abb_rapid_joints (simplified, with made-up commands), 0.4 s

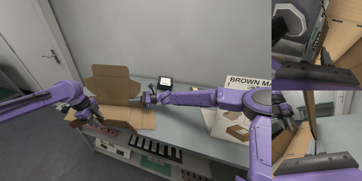R joints 125 37 39 100 -143 43 -139, 555 -21 63, 20 96 -20, 98 -20 4, 7. L joints 126 58 69 117 -32 -90 -21, 428 149 53, 0 -32 -95, 98 -19 6, 30. Torso joints 574. Base. Camera 134 -8 455, 80 -8 -60, -10 -100 0
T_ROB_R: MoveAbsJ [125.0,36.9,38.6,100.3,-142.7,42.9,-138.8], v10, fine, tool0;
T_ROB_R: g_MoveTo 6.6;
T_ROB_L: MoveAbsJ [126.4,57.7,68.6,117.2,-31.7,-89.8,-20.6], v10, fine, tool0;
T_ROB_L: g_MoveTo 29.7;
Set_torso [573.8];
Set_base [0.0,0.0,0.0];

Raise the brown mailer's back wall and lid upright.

T_ROB_R: MoveAbsJ [124.3,36.5,38.4,99.7,-143.0,43.0,-139.0], v20, fine, tool0;
T_ROB_R: g_MoveTo 0.0;
T_ROB_L: MoveAbsJ [138.2,57.6,64.0,114.4,-24.7,-104.3,-4.0], v150, fine, tool0;
T_ROB_L: g_MoveTo 32.7;
